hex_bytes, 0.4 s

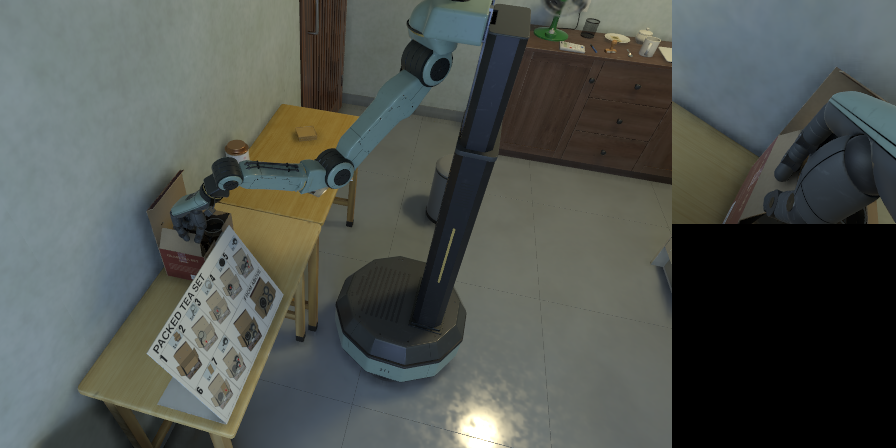R -388 968 958, -2 100 -9, -98 0 22, 4, tips 20 40 149, 21 73 150, 8 52 90, -13 48 79. Base. Camera 1881, 3 68 73, 100 -4 0

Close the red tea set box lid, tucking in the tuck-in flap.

6137FA95D7FC7F0801F82800800800800800800800800800800800800800800800
